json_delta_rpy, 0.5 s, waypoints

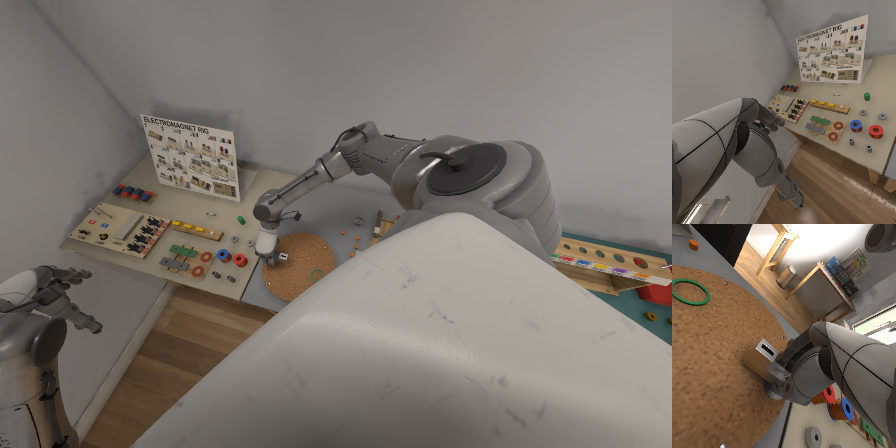R 500 -96 39, 11 8 -99, -55 83 1, 16, tips 16 34 134, 26 66 135, 7 66 135, -11 47 61. L 498 235 392, 0 0 -100, -100 0 0, 104, tips 9 10 133, 25 -112 135, 6 -113 135, -11 -113 131. Base. Head -44 60. Camera 104 -46 840, 36 -35 -87, -69 -72 0

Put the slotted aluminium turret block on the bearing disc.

{"right": {"position": {"x": 0.1, "y": -0.8, "z": -0.6}, "rotation": {"roll": 0.0, "pitch": -0.1, "yaw": 0.0}, "grip": 0.17, "thumb": {"thumb_x": -0.1, "thumb_y": -1.3, "thumb_z": 0.1}, "index": {"index_x": 0.0, "index_y": 0.5, "index_z": 0.5}, "middle": {"middle_x": 0.1, "middle_y": 1.1, "middle_z": 0.1}, "ring": {"ring_x": 0.0, "ring_y": 0.1, "ring_z": 0.0}}, "left": {"position": {"x": -0.4, "y": 0.1, "z": 0.1}}, "head": {"pan": 0.1, "tilt": 0.0}}
